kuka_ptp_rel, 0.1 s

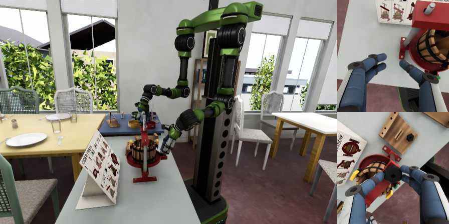R joints -14 -8 110 7 -64 169, 464 -113 995, -2 -1 -100, -91 -41 2, 34, tips 0 -27 145, 12 24 147, -12 24 147. L joints 14 -9 98 46 -89 46, 480 208 942, 48 -11 -87, -31 -95 -5, 27, tips 0 23 145, 12 -22 147, -12 -21 146. Torso joints 819. Base. Camera 900 920 1386, -51 -82 -27, -86 51 5

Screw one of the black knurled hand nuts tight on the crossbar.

R: GRIP(43.8)
R: SET_thumb({thumb_x 0.0, thumb_y -3.8, thumb_z 0.0})
R: SET_index({index_x 0.0, index_y 4.8, index_z 0.0})
R: SET_middle({middle_x 0.0, middle_y 4.7, middle_z 0.0})
L: GRIP(27.7)
